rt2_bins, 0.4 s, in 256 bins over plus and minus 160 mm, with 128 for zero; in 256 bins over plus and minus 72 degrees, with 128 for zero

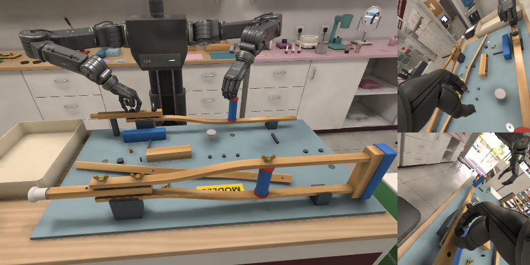R 385 -112 136, -1 1 -100, 0 100 1, 29, tips 12 18 105, 20 60 105, 6 60 105, -8 33 53, -18 33 48. L 475 273 223, 0 -1 -100, -71 70 0, 31, tips 13 -17 105, 18 -61 105, 4 -61 106, -10 -61 103, -23 -63 92. Base. Camera 1206 109 551, -83 5 -55, 7 100 -1

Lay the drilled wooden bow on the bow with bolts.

0 128 128 155 128 128 128 164 128 128 128 128 128 128 128 128 128 128 129 129 128 128 128 128 128 128 128 128 128 156 128 128 128 128 128 128 128 128 128 128 128 128 128 128 128 128 128 128
